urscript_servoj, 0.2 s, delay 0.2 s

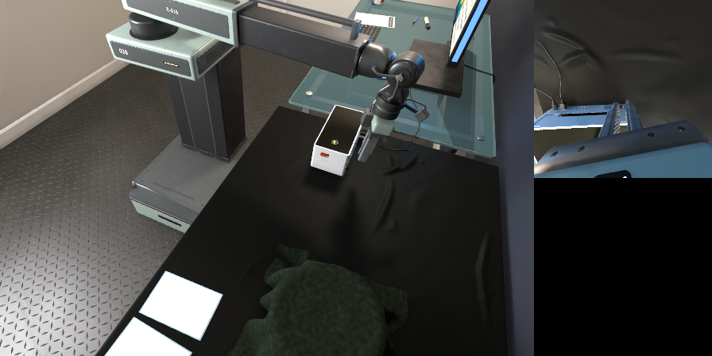R joints -81 304 -4 -95 -21, 188 788 83, 6 -10 -99, 98 21 4, 14. Torso joints 585. Camera 870 798 689, -60 -27 -75, -42 91 1
servoj([-1.4202, 0.304, -0.0738, -1.6651, -0.3666])
rq_move(222)
set_torso([0.585])

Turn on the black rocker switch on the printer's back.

servoj([-1.4191, 0.302, -0.0701, -1.6593, -0.3672])
set_torso([0.633])
